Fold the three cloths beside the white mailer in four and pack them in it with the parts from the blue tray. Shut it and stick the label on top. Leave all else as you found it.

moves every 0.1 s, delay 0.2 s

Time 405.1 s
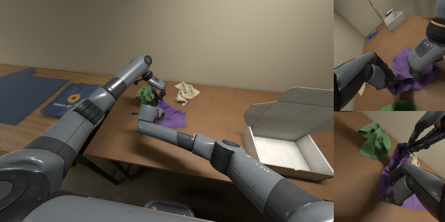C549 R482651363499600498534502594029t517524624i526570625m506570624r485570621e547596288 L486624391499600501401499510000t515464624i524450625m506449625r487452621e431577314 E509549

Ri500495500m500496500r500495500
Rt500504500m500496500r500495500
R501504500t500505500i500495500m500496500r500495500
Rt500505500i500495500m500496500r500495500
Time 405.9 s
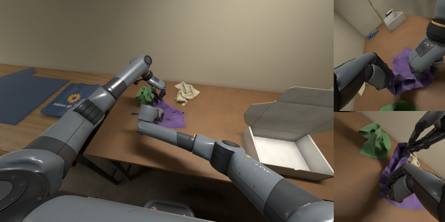C549 R481651363499600498534502594011t516532624i525559625m506559624r487557621e547596288 L486624391499600501401499510000t515464624i524450625m506449625r487452621e431577314 E509549

R501504501t501507499i499494499m500495500r500494500
Ri499493499m500495500r501494500
Rt501501499m500495500r500495500
Ri499494499m500495500
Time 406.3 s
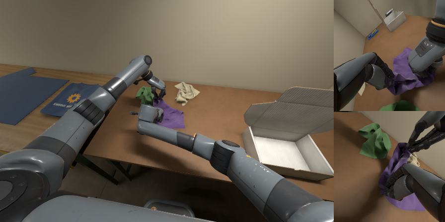C549 R482651364499600498534502594001t516536624i524554625m506554625r487550621e547596288 L486624391499600501401499510000t515464624i524450625m506449625r487452621e431577314 E509549

Rt501504499i500498499m500500499
Rt501511497i500496498m500500499
Rt502517495i499493497m500498499
R501503499t503519494i499490496m500496498
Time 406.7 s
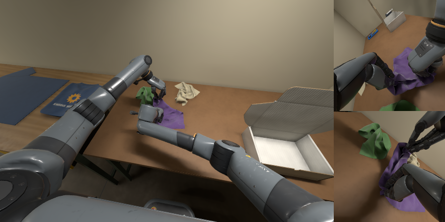C549 R481651364499600498534502594001t516536624i524552625m506553624r487548621e547596288 L486624391499600501401499510000t515464624i524450625m506449625r487452621e431577314 E509549

hold
hold
hold
R501504500
hold
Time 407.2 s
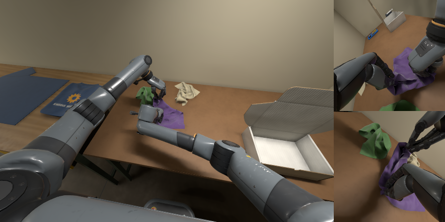C549 R482651364499600498534502594000t516537624i524552625m506554624r487548621e547597288 L486624391499600501401499510000t515464624i524450625m506449625r487452621e431577314 E509549

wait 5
R501503500
hold
R501504500i499490496
hold
hold
hold
R505499497500499500500 L500498500
R509493493500497500500 L500496500500500499500
R514486489501494500500 L500493499500500498500
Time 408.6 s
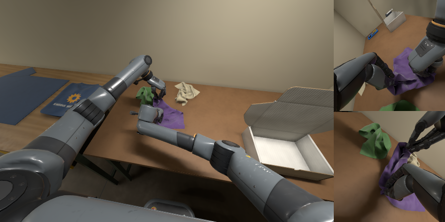C549 R483651362499600498533502594000t516537624i524552625m506554624r487548621e549597287 L486623391499600501401499510000t515464624i524450625m506449625r487452621e431577314 E509549

R518479486501493500500 L500490497499500497500
R520477484500492500500 L499488497
R519477486500492500500 L499489498500500498500
R520477487500492499500 L499489498500500497500
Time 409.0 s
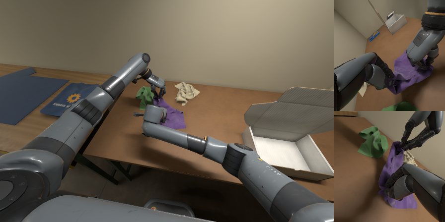C549 R489643357499600499524501597000t516537624i524552625m506554624r487548621e561599285 L486620390502600500401502510000t515464624i524450625m506449625r487452621e429577314 E509549

R520477489500492499500e529496497 L499489498499500497500
R520478490500492499500e528495497 L499488498499500497500
R521478492500492500500e527495495 L500487498
R522477494501492500500e527494494 L500487497500500498500
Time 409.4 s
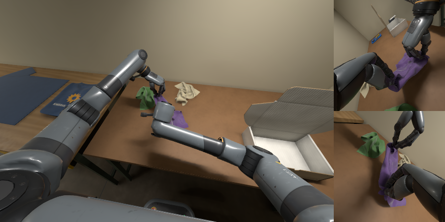C549 R498633352500600500512500599000t516537624i524552625m506554624r487548621e574598283 L486615389507600499401507510000t515464624i524450625m506448625r487452621e427577313 E509549

R522477495502491500500e527492493 L500487497500500497500
R522477496502490500500e528491492 L501488497499500497500
R522478496503489501500 L502487497499499497500
R523478496503488501500 L504487497500499497500
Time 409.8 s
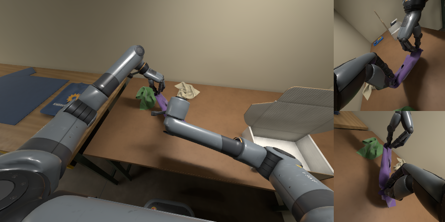C549 R509622350499600503496497600000t516538624i524553625m506554624r487548621e586595280 L486609388511599499401511510000t515464624i524450625m506448625r487452621e426576313 E509549

R523478496503488501500 L506487496500499497500
R523477497503489501500 L507487496499499497500
R523478497503489501500 L508486496500499497500
R524477498503489501500 L510485496500499497500
